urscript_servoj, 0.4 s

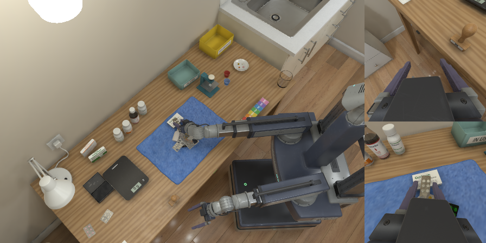R joints -4 60 60 -45 -67 79, 672 -283 56, 43 -62 -66, -88 -46 -13, 39. L joints 10 2 15 0 -48 0, 618 270 36, 66 12 -74, 17 -99 0, 80. Torso joints 474. Camera 677 565 1666, -2 -47 -88, -100 4 0
servoj([-0.0667, 0.060, 0.060, -0.7769, -1.1762, 1.3731]) # right
rq_move(131) # right
servoj([0.1734, 0.002, 0.015, -0.0016, -0.8348, -0.0019]) # left
rq_move(0) # left
set_torso([0.474])

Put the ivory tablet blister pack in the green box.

servoj([-0.0461, 0.064, 0.064, -0.6985, -1.1901, 1.3299]) # right
